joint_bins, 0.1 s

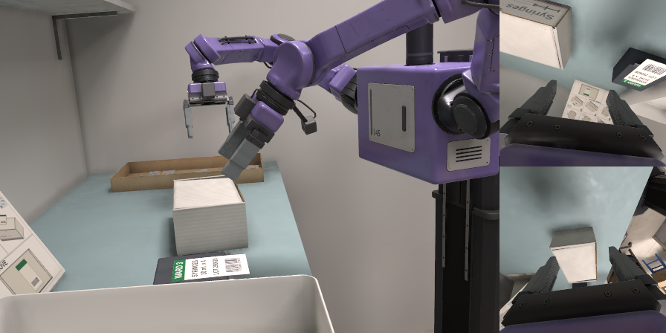R joints 135 50 56 96 -23 -91 -22, 521 -204 203, 5 33 -94, -100 9 -2, 94. L joints 160 37 25 115 -57 -36 53, 569 184 205, 60 -23 -77, 18 97 -15, 94. Torso joints 692. Base. Camera 768 1047 391, -26 -94 -22, -96 28 -7

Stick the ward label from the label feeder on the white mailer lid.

125 127 128 124 129 128 125 255 124 125 130 125 129 128 128 254 128 122 128 133
